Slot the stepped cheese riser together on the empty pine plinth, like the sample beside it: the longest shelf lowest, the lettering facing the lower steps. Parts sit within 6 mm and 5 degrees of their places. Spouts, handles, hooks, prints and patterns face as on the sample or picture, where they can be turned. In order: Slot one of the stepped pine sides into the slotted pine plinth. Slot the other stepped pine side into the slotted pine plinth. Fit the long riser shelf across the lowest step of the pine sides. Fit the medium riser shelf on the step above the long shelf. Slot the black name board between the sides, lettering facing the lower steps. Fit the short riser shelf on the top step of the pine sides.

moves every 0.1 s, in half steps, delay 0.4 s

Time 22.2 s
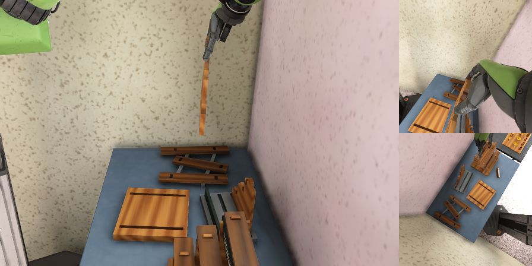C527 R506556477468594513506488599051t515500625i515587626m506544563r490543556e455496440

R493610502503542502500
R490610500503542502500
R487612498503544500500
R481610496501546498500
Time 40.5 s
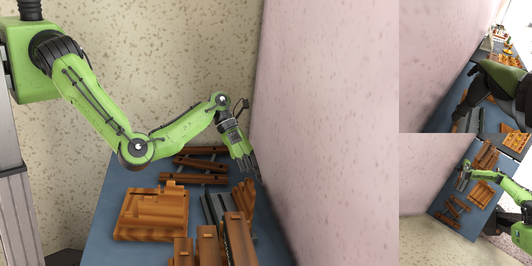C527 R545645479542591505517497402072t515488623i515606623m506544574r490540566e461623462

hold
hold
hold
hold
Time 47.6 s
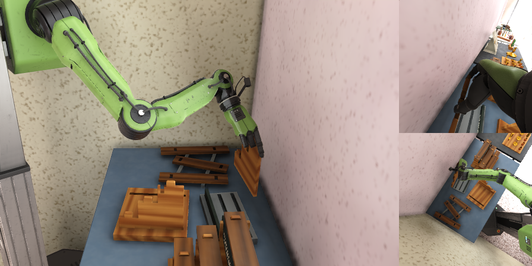C527 R547630490541591509523499403050t516502625i515589625m506545563r490543555e461602468

R492502504498496499500
R482506507498490499500
R471512513496482499500
R458516524494474498500
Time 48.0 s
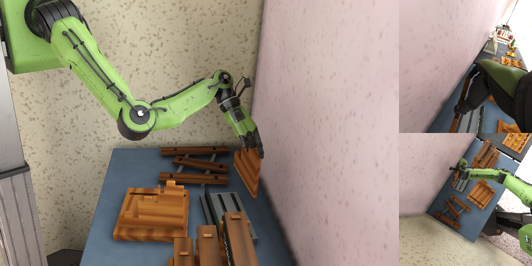C527 R547630489541591509523499403050t515502625i515589625m506545563r490543555e461602468

R445520531494464498500
R434522536494458498500t500525499
R427524536494456498500
R426524537494454501500
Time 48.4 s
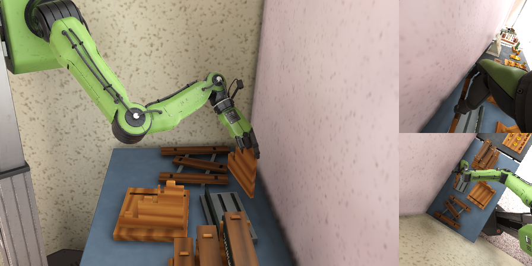C527 R542632491541591510532496405050t515502625i515589625m506545563r490543555e458603465

R424524539496452502500
R424524539499452502500
R426524537499454502500
R424526536499454504500
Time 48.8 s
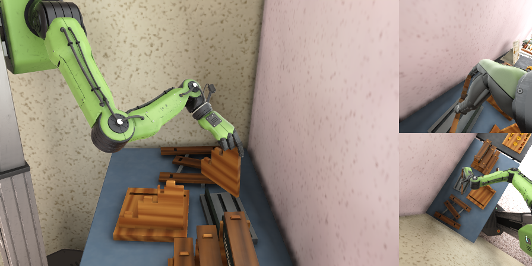C527 R528636498538591518559491420050t514502625i515589625m506545563r490543555e448604454

R425528534501454506500
R424530533501454506500
R425530532502454507500
R426530530504454505500
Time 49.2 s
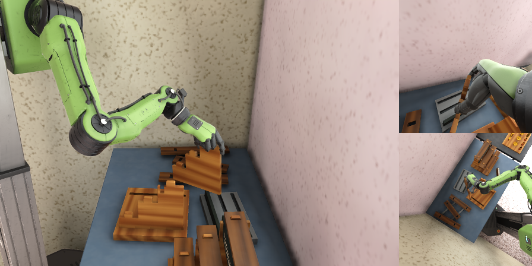C527 R512641506529592528583490445050t514502625i515589625m506545563r490543555e439600443

R433528523505460504500
R443524517505468504500
R457516511503478502500
R474510505503486502500
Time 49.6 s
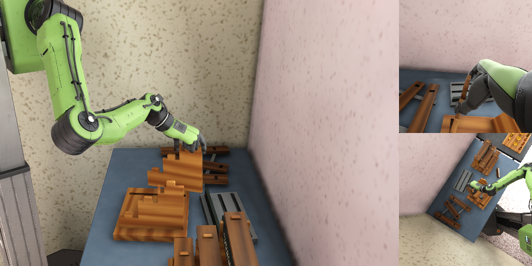C527 R496647513515592536597493476050t514502625i515589625m506545563r490543555e433595436

R486504502502492501500
hold
R498500499
hold
